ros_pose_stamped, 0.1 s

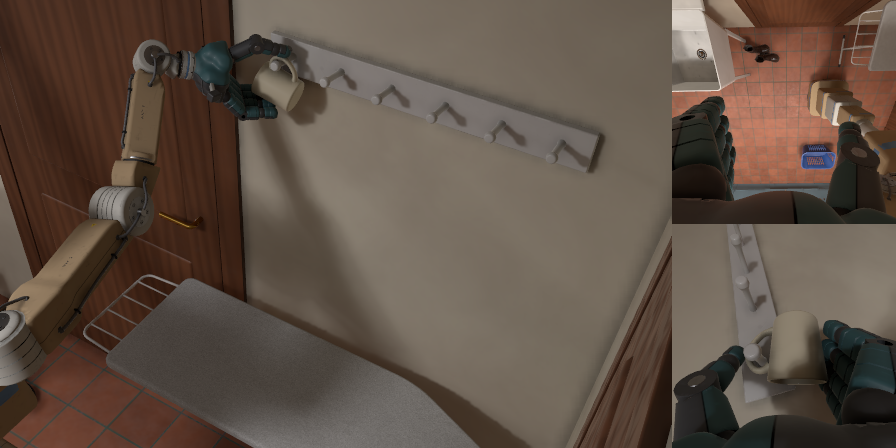R 819 -270 1639, 68 -69 -26, -11 25 -96, 110, tips 0 -70 180, 43 65 184, 14 65 184, -14 65 184, -43 65 184. L 377 615 1575, 0 0 -100, 0 -100 0, 156, tips 0 97 180, 43 -93 183, 14 -93 183, -14 -93 183, -43 -93 183. Camera -400 -1083 2481, 67 35 -66, 49 -87 5
right_pose: {position: {x: 0.8189, y: -0.2701, z: 1.6393}, orientation: {x: -0.262, y: 0.748, z: -0.552, w: 0.258}}
right_gripper: {position: 0.1097}
right_thumb: {thumb_x: 0.0000, thumb_y: -0.0704, thumb_z: 0.1801}
right_index: {index_x: 0.0427, index_y: 0.0651, index_z: 0.1835}
right_middle: {middle_x: 0.0142, middle_y: 0.0651, middle_z: 0.1835}
right_ring: {ring_x: -0.0142, ring_y: 0.0651, ring_z: 0.1835}
right_little: {little_x: -0.0427, little_y: 0.0650, little_z: 0.1835}
left_pose: {position: {x: 0.3775, y: 0.6150, z: 1.5753}, orientation: {x: -1.000, y: 0.002, z: 0.001, w: 0.001}}
left_gripper: {position: 0.1564}
left_thumb: {thumb_x: 0.0000, thumb_y: 0.0966, thumb_z: 0.1802}
left_index: {index_x: 0.0427, index_y: -0.0934, index_z: 0.1834}
left_middle: {middle_x: 0.0142, middle_y: -0.0934, middle_z: 0.1834}
left_ring: {ring_x: -0.0142, ring_y: -0.0934, ring_z: 0.1834}
left_little: {little_x: -0.0427, little_y: -0.0934, little_z: 0.1834}

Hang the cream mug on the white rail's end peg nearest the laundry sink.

right_pose: {position: {x: 0.8186, y: -0.2698, z: 1.6402}, orientation: {x: -0.262, y: 0.747, z: -0.553, w: 0.258}}
right_gripper: {position: 0.1126}
right_thumb: {thumb_x: 0.0000, thumb_y: -0.0729, thumb_z: 0.1801}
right_index: {index_x: 0.0427, index_y: 0.0666, index_z: 0.1835}
right_middle: {middle_x: 0.0142, middle_y: 0.0666, middle_z: 0.1835}
right_ring: {ring_x: -0.0142, ring_y: 0.0666, ring_z: 0.1835}
right_little: {little_x: -0.0427, little_y: 0.0665, little_z: 0.1835}
left_pose: {position: {x: 0.3772, y: 0.6151, z: 1.5753}, orientation: {x: -1.000, y: 0.001, z: 0.000, w: 0.001}}
